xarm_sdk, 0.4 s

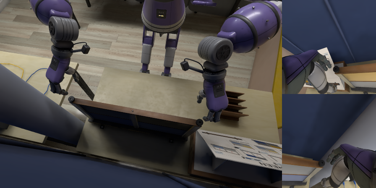R 570 -295 1109, 1 0 -100, 91 -42 1, 50, tips 15 14 124, 24 79 125, 6 79 125, -10 40 66. L 573 226 1108, 0 0 -100, -89 -47 0, 50, tips 15 -14 124, 24 -79 125, 6 -79 125, -10 -40 66. Base. Camera 799 63 1657, -40 -12 -91, -20 98 -4
right.set_servo_cartesian([569.8, -294.6, 1109.0, 179.4, 0.0, 64.9])
right.set_gripper_position(443)
right.move_thumb(15.1, 14.1, 124.4)
right.move_index(23.8, 79.1, 125.3)
right.move_middle(6.3, 79.3, 125.0)
right.move_ring(-9.9, 40.1, 66.1)
left.set_servo_cartesian([573.1, 226.2, 1107.6, 179.9, -0.1, -62.3])
left.set_gripper_position(440)
left.move_thumb(14.8, -14.5, 124.4)
left.move_index(23.6, -79.2, 125.2)
left.move_middle(6.1, -79.1, 125.5)
left.move_ring(-9.8, -39.9, 65.6)
base.move(0.0, 0.0, 0.0)

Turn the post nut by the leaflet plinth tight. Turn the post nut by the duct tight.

right.set_servo_cartesian([488.0, -292.6, 1127.9, 180.0, 0.3, 71.5])
right.set_gripper_position(446)
right.move_thumb(15.2, 13.9, 124.4)
right.move_index(23.7, 79.3, 125.3)
right.move_middle(6.3, 79.4, 125.0)
right.move_ring(-9.9, 40.1, 65.5)
left.set_servo_cartesian([490.6, 227.1, 1127.3, 179.8, 0.0, -69.1])
left.set_gripper_position(441)
left.move_thumb(15.0, -14.6, 124.3)
left.move_index(23.6, -79.7, 125.1)
left.move_middle(6.0, -79.2, 125.4)
left.move_ring(-9.8, -39.9, 65.7)
base.move(-0.2, 0.1, 0.0)
